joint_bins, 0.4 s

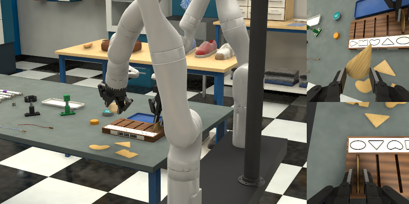R joints -4 19 -21 135 -55 26 119, 333 -112 58, 4 50 -87, 100 -8 0, 18. L joints -9 12 -37 127 -50 13 116, 432 65 151, 38 -50 -78, -91 -2 -42, 44. Camera -437 1580 672, 41 -87 -28, -91 -42 -1

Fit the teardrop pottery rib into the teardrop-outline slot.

129 101 153 106 168 181 75 54 111 136 106 126 111 119 152 121
